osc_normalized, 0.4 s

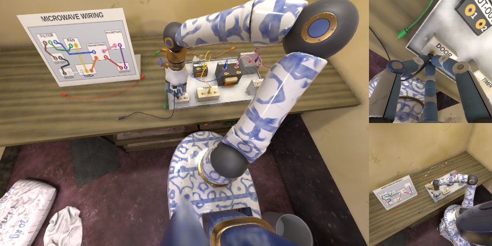R 385 127 924, -8 2 -100, 19 -98 -4, 2, tips 0 -12 147, 8 5 148, -5 2 148. Base. Head -7 66. Camera -1 144 1454, 41 -5 -91, -12 -99 0

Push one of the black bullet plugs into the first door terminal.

[0.014, -0.036, -0.067, 0.000, 0.000, 0.000, 1.00, 0.000, 0.041, -0.013, -0.052, -0.032, -0.028, 0.027, -0.016, -0.023, 0.000, 0.000, 0.000, 0.000, 0.000]
